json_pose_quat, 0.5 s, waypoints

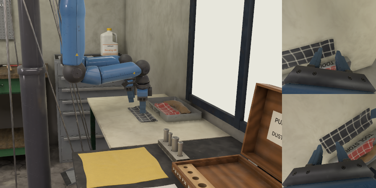R 398 -98 872, 11 28 -95, 29 91 30, 44. L 396 118 872, 20 18 -96, 34 91 24, 44. Base. Camera -31 -1522 1289, 27 93 -23, 96 -28 1
{"right": {"position": [0.398, -0.098, 0.872], "rotation": [0.034, 0.154, 0.976, 0.150], "gripper": 0.044}, "left": {"position": [0.396, 0.118, 0.872], "rotation": [0.085, 0.184, 0.973, 0.107], "gripper": 0.044}, "base": [0.000, 0.000, 0.000]}

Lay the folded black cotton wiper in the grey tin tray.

{"right": {"position": [0.418, -0.077, 0.878], "rotation": [0.028, 0.000, 1.000, 0.002]}, "left": {"position": [0.418, 0.115, 0.878], "rotation": [0.025, -0.001, 1.000, -0.002]}}
